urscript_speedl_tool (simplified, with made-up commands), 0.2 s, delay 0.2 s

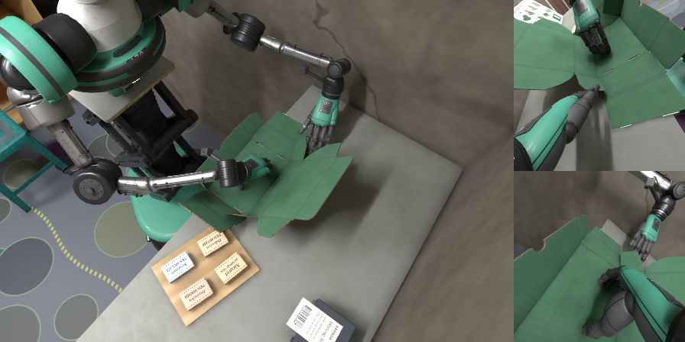R -9 938 485, 1 100 0, 65 -1 76, 78, tips 15 0 125, 21 93 126, 4 93 125, -12 94 122, -28 95 107. L 212 921 671, 7 98 17, 35 -18 92, 28, tips 56 -104 74, 26 -140 101, 5 -154 102, -18 -145 97, -39 -120 88. Base. Camera 1755, 1 88 48, 100 -1 0

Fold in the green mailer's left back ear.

right: speedl(in_tool([0.000, 0.000, 0.000, 0.00, 0.00, 0.00]), a=5)
right: rq_move(43)
right: set_thumb([0.000, 0.000, 0.000])
right: set_index([0.000, 0.000, 0.000])
right: set_middle([-0.001, 0.006, 0.000])
right: set_ring([0.000, 0.000, 0.000])
right: set_little([0.000, 0.000, 0.000])
left: speedl(in_tool([0.127, -0.093, -0.033, 0.20, -0.01, -0.02]), a=5)
left: rq_move(179)
left: set_thumb([0.000, 0.000, 0.000])
left: set_index([0.000, -0.003, -0.007])
left: set_middle([0.000, 0.000, 0.000])
left: set_ring([0.000, 0.000, 0.000])
left: set_little([0.000, 0.000, 0.000])
set_base([0.000, 0.000, 0.00])
